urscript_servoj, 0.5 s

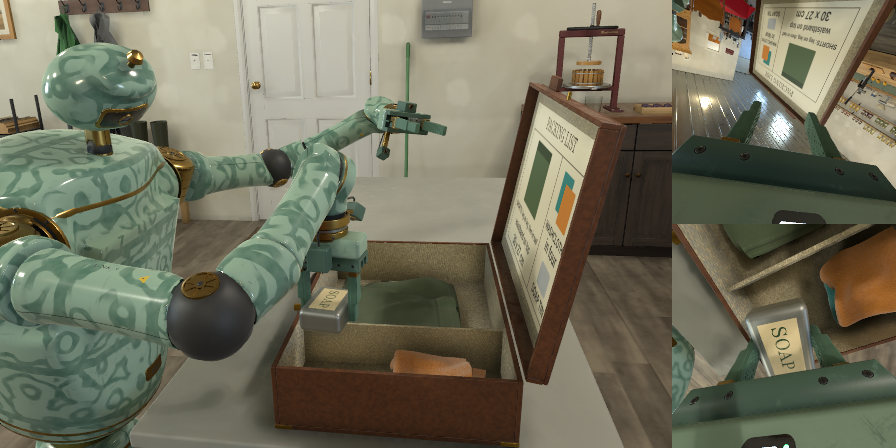R joints 100 19 -71 99 141 -139 -128, 492 -53 150, 0 0 -100, 99 -17 0, 65. L joints 80 62 -31 64 -66 83 105, 637 418 347, 57 -82 -4, 80 57 -18, 60. Torso joints 207. Base. Camera 636 -835 546, -15 94 -31, 99 15 -4
servoj([1.7426, 0.3283, -1.2383, 1.7318, 2.4668, -2.4188, -2.2300]) # right
rq_move(105) # right
servoj([1.3896, 1.0860, -0.5364, 1.1133, -1.1573, 1.4505, 1.8413]) # left
rq_move(115) # left
set_torso([0.207])
set_base([0.000, 0.000, 0.0000])

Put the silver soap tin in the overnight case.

servoj([1.6640, 0.3176, -1.2092, 1.6578, 2.3621, -2.4255, -2.5092]) # right
rq_move(128) # right
servoj([1.3908, 1.0877, -0.5355, 1.1156, -1.1570, 1.4506, 1.8435]) # left
set_base([0.000, 0.000, 0.0002])
